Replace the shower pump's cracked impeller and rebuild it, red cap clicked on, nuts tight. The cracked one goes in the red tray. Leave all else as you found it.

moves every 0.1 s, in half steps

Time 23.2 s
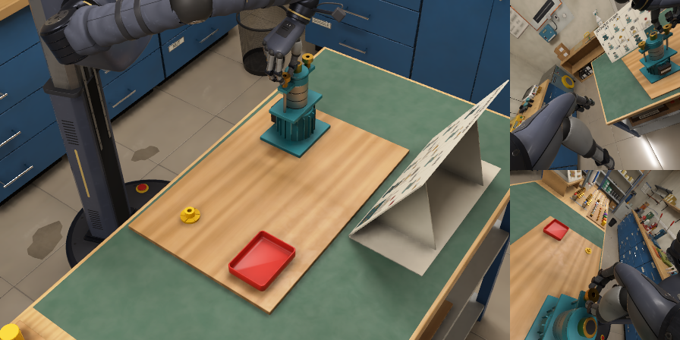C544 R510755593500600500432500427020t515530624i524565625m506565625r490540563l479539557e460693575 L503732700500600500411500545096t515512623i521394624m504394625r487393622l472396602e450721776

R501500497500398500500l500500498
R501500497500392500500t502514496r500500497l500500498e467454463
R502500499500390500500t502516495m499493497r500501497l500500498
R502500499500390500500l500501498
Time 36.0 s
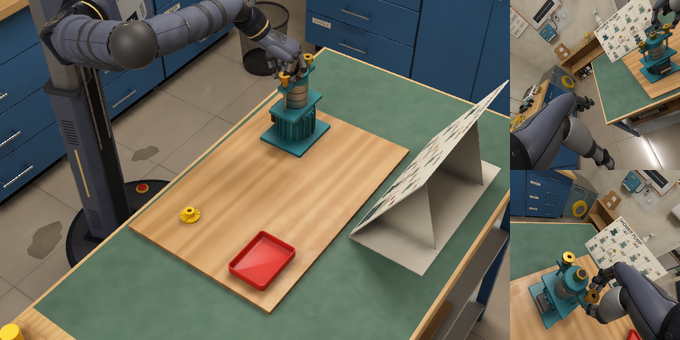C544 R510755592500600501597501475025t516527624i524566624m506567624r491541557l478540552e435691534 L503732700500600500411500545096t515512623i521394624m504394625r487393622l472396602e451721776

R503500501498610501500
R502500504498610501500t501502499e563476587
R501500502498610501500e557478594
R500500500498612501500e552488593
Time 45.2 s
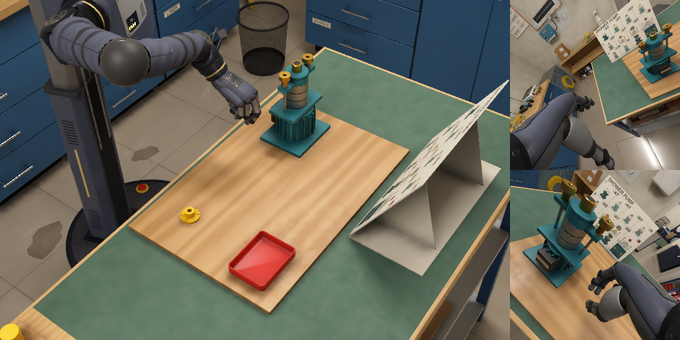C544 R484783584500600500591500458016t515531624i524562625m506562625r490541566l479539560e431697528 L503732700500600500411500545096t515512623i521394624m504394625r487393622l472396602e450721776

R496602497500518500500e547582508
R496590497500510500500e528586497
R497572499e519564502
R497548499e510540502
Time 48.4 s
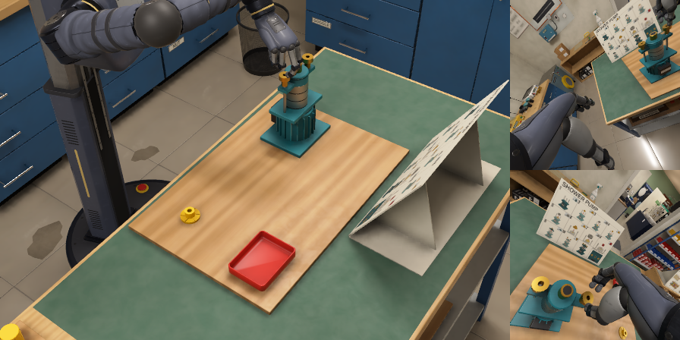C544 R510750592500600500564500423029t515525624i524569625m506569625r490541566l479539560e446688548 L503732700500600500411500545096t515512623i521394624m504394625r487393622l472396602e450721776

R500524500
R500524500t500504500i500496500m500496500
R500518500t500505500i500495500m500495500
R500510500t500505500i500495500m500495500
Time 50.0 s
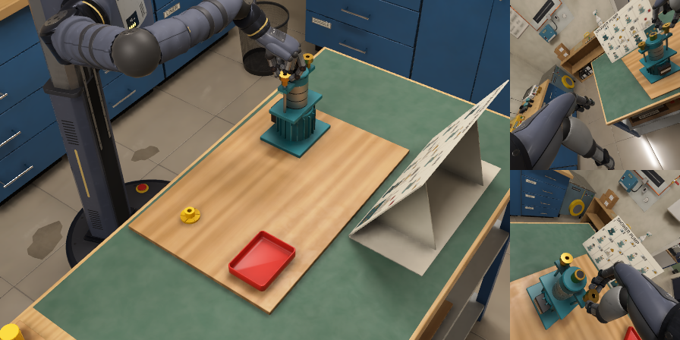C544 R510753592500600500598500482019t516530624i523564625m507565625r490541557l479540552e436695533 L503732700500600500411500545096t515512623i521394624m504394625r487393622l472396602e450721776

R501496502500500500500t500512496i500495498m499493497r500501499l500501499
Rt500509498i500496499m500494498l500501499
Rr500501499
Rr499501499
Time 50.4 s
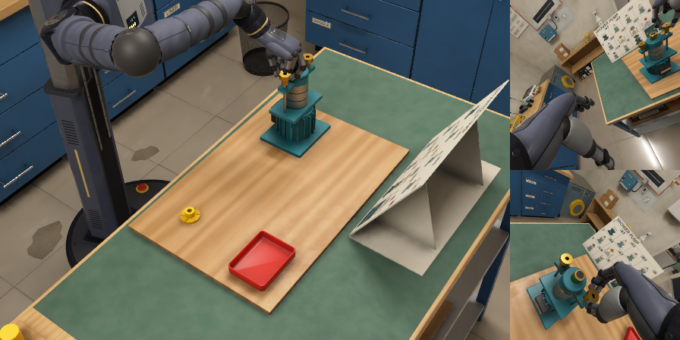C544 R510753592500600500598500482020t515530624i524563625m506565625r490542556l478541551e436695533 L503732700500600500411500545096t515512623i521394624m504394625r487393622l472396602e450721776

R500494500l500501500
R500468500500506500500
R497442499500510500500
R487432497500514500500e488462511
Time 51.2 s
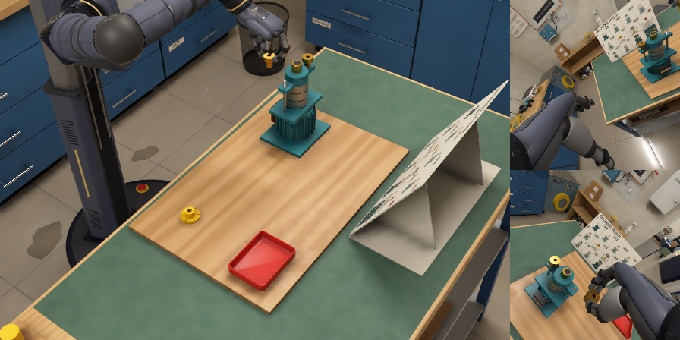C544 R499738589501600500594499465019t515531624i524563625m506565625r489543556l478542551e429686532 L503732700500600500411500545096t515512623i521394624m504394625r487393622l472396602e450721776

R421528478499518503500t500515496i499493499m500490497e463498476
R439554482499520503500i499493499e481506485
R461578489498520501500e504520491
R478596493499520503500t500513496i499495498m500492497e525532496
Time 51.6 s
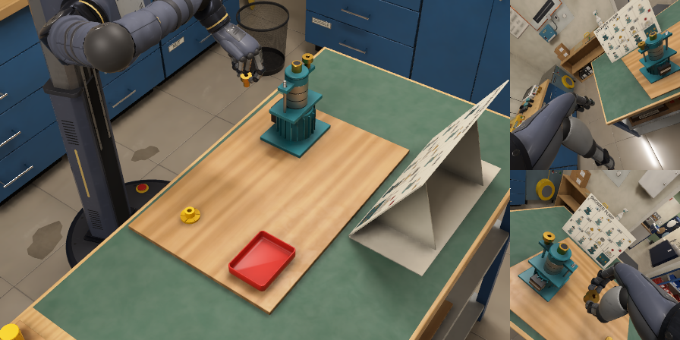C544 R487751586501600500587499451019t515530624i524562625m506565625r489543556l478542551e425688528 L503732700500600500411500545096t515512623i521394624m504394625r487393622l472396602e451721776

R488602495501518502500t500511497i499497499m500493497e535538502
R490604494500518500500e539540507
R488604495500518500500t500512497e541546510
R488604495500518500500e542552512
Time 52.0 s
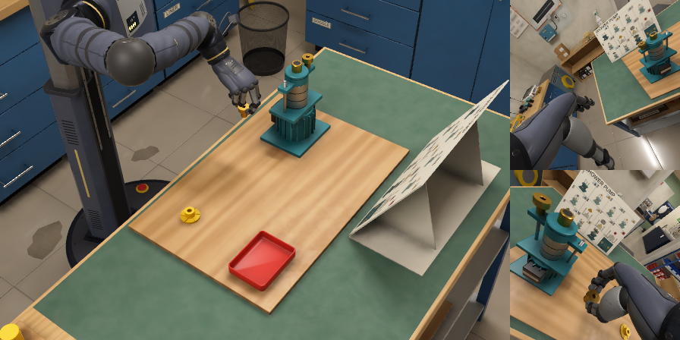C544 R484774585500600500580500440019t515530624i523563625m506565625r489543556l478542551e433698529 L503732700500600500411500545096t515512623i521394624m504394625r487393622l472396602e450721776

R491602496500518500500t500514496i500495498m500492497e540556513
R494600496500512500500t501515495i499494498m500491496e537558515
R495596498500508500500t501514496i499495499m500492497e531560513
R497580499t501515496i499495499m500491497e523552511
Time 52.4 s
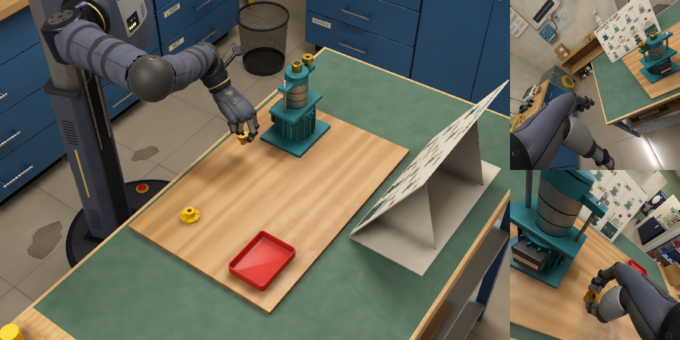C544 R483796584500600500574500433019t515530624i523563625m506565625r489543556l478542551e441710532 L503732700500600500411500545096t515512623i521394624m504394625r487393622l472396602e451721776

R498560501t501516495i499494498e515542508
R500538500m499490496e510524506
R500522500t500513496i499495498m499491496
Rt500510497i500497499m500493497
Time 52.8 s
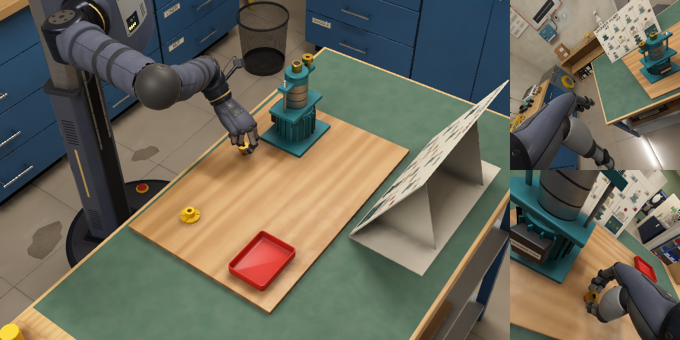C544 R483804584500600500574500433019t515530624i523562625m506565625r489543556l478542551e444716533 L503732700500600500411500545096t515512623i521394624m504394625r487393622l472396602e450721776

hold
Rt500511497
hold
Rt500509498i499498500m500495499
Rt500503500i500499500m500498500
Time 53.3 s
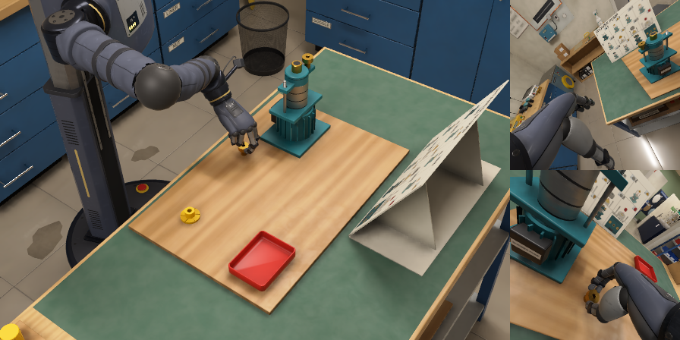C544 R483803584500600500574500433019t515530624i524563625m507565625r489543556l478542551e444717534 L503732700500600500411500545096t515512623i521394624m504394625r487393622l472396602e450721776

R500498500t500499500i500501500m500501500
R500494500t500498500i500502500m500502500
R500486500t500497500i500503500m500503500
R500468500500504500500t500496500i500504500m500504500
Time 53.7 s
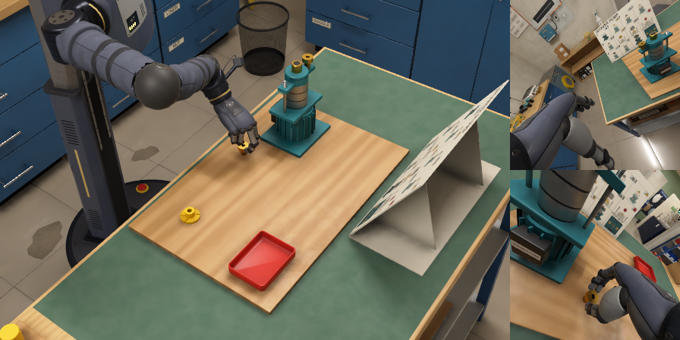C544 R483802584500600500574500433024t515527625i524565625m507568625r489543556l478542551e443716533 L503732700500600500411500545096t515512623i521394624m504394625r487393622l472396602e450721776

R500450500500510500500t500498500i500502500m500501500
R503426501500516500500i500502500r500498503l500500502e494456501
R505406502500520500500r500498506l501498505e493442508
R507398505500522500500r501498506l501497505
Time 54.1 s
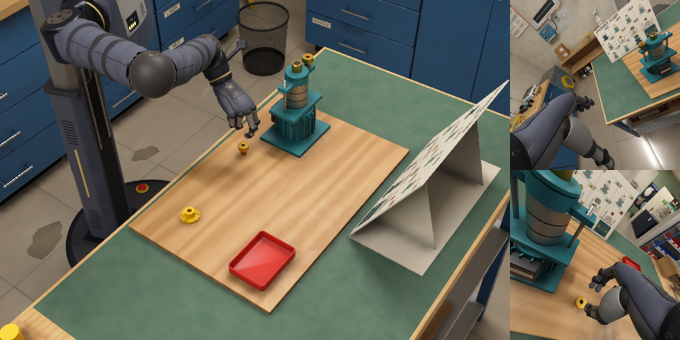C544 R484787584500600500566500425028t515525624i524568625m507569625r490541559l478541553e442707534 L503732700500600500411500545096t515512623i521394624m504394625r487393622l472396602e450721776

R510396506498524501500i500501500r500500502l501498505
R512394505498524501500r500500502l500500503
R510396506500524500500r500500502l500500502e494444519
R516398510500524500500r500499503l500500502e494430532
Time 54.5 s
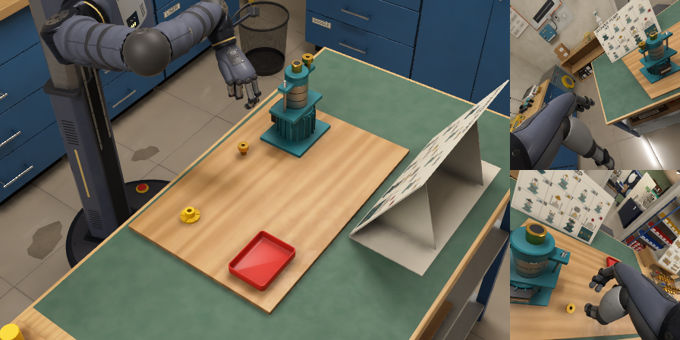C544 R486764586501600500552500414029t515525625i524569625m507569625r490540563l478540558e440695537 L503732700500600500411500545096t515512623i521394624m504394625r487393622l472396602e450721776

R526404516501526502500r500500502e498420548
R545420531501528502500r500500502e512424572
R563440544498528501500e528436594
R579468554498526501500e542462604
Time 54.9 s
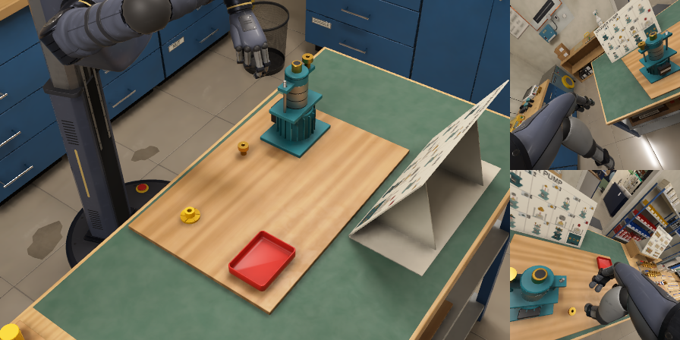C544 R495746592500600500533500406029t515525625i524569625m507569625r490540565l478539559e443679552 L503732700500600500411500545096t515512623i521394624m504394625r487393622l472396602e451721776

R586486559500524500500e554496601
R586496559499524498500e558520596
R586498557499522498500e558542592
R578498552501520497500e554558580
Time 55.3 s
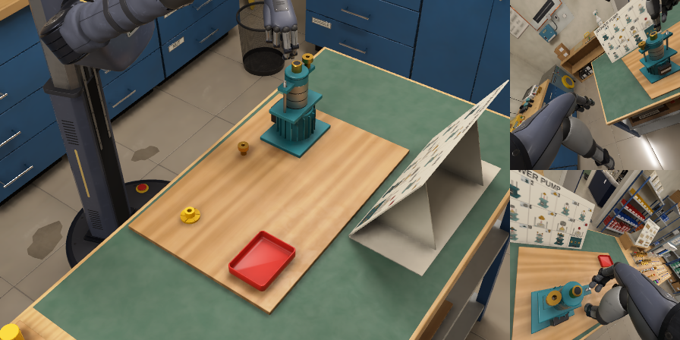C544 R514744605499600500515500401029t515525625i524569625m507569625r490540566l478539560e455683574 L503732700500600500411500545096t515512623i521394624m504394625r487393622l472396602e451721776

R566502545501518497500e547564570
R546514528499512498500e534558550
R526526516499506498500e523550527
R512522505e513534507
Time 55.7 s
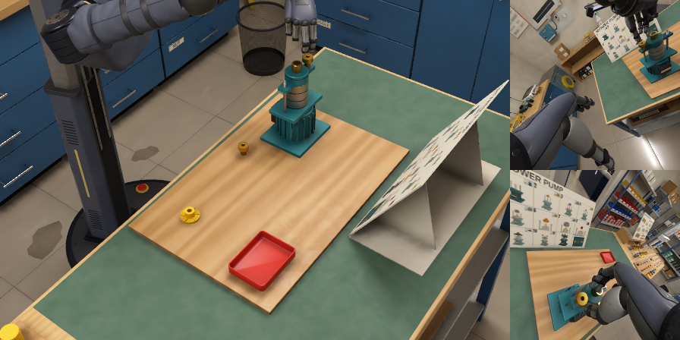C544 R525747612499600500506500400029t515525625i524569625m507569625r490540566l478539560e463695585 L503732701500600500411500545096t515512623i521394624m504394625r487393622l472396602e451721776

R502512499e507518496
R499504498
hold
R500500500
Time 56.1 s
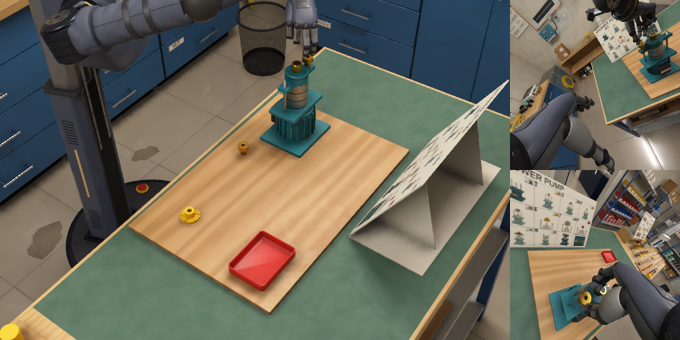C544 R525748613500600500505500400029t515525625i524569625m507569625r490540566l478539560e464698585 L503732700500600500411500545096t515512623i521394624m504394625r487393622l472396602e450721776

R500500500500502500500
hold
hold
R501514497
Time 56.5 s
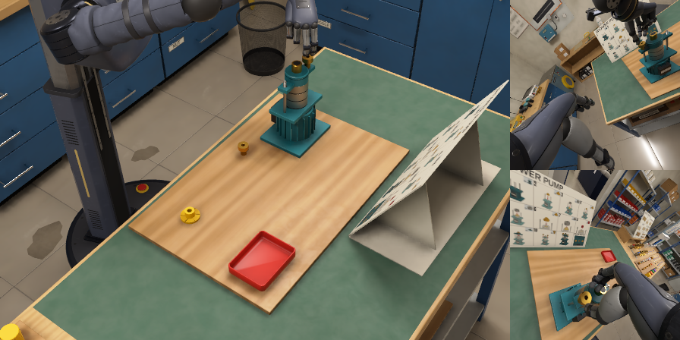C544 R525748613500600500505500400029t515525625i524569625m507569625r490540566l478539560e464698585 L503732700500600500411500545096t515512623i521394624m504394625r487393622l472396602e450721776

R501528497e504522491
R500530500e506528490
R500526500t500505500i500497500m500495500e505526493
R500518500t500506500i500496500
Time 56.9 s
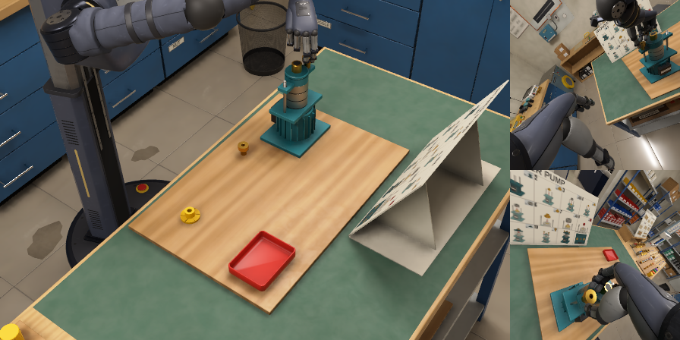C544 R525754612500600500505500400027t515526625i524568625m507568626r490540566l478539560e465703584 L503732700500600500411500545096t515512623i521394624m504394625r487393622l472396602e450721776

R500510500i500496500m500495500
Rt500502499i499500500m500499499
Rt501507498i499498499m499496498r500500499l501500499
Rt501514496i499495499m499493497r500500497l501500497
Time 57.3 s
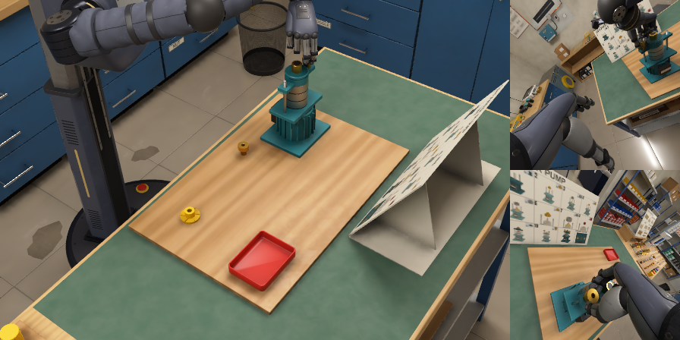C544 R525755612500600500505500400021t515529624i523565625m506565625r490540565l479539559e465704584 L503732700500600500411500545096t515512623i521394624m504394625r487393622l472396602e451721776

Rt502518495i499493498m499491497
R497500499500492500500t502519494i499493498m500491496r500500497l501500497
R499500498500454500500t501517495m500491497r500500497l501500498
R499500498500412500500t501519494i499492498m500490496l500500498
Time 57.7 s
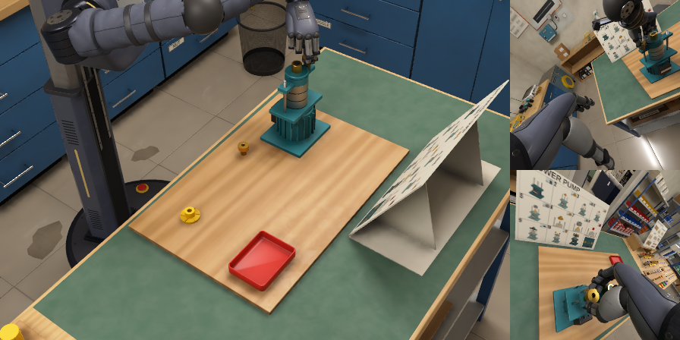C544 R525756613500600499528500404019t516530624i523564625m506565625r490540561l479540555e465703580 L503732701500600500411500545096t515512623i521394624m504394625r487393622l472396602e451721776

R499500498502394499500r500500497l500500498
R499500498503390501500l500500498e469506397
R501500497500390500500t501521493i499491498m500489496r500501497l500501498
R502502499500390500500t501524491i499490497m500488495l500501498
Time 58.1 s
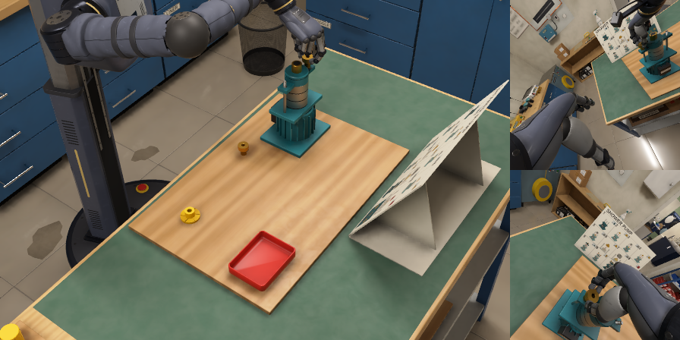C544 R525755612500600499590500456019t516530624i524564625m506564625r490540558l479540553e458703559 L503732700500600500411500545096t515512623i521394624m504394625r487393622l472396602e451721776

R500502500502390499500t501526490m499487495
R500500500503390501500r500501499l500501499e463530427
R502500499502398499500t501525491l500501499
R502502499502408499500
